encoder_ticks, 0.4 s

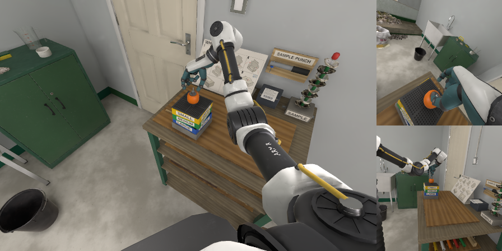R joints 55 22 68 58 -106 -48, 590 -292 264, -5 13 -99, 51 85 8, 19, tips 17 25 124, 21 83 125, 6 35 74, -13 68 122, -21 39 60. Torso joints 445. Base. Head -24 49. Camera 65 -36 694, 60 -26 -76, -41 -91 0
2678,2301,2819,2705,838,1501,19,17,25,124,21,83,125,6,35,74,-13,68,122,-21,39,60,445,0,0,2048,1775,2605

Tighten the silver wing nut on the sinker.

2658,2299,2809,2704,861,1481,19,17,25,124,22,83,125,6,35,74,-12,68,122,-21,39,60,445,0,0,2048,1775,2605
